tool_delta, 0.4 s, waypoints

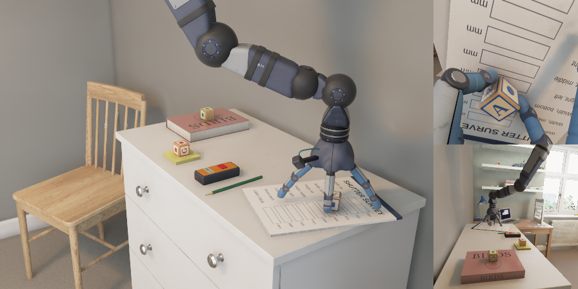R 246 534 985, 0 100 0, 24 0 97, 33, tips 0 -24 147, 103 0 138, -1 25 147, -103 0 138. Base. Camera 556, 0 38 93, 100 0 0

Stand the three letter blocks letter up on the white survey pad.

R500500484500500500521t500490499i510500493m501509500r490500493 B500500500
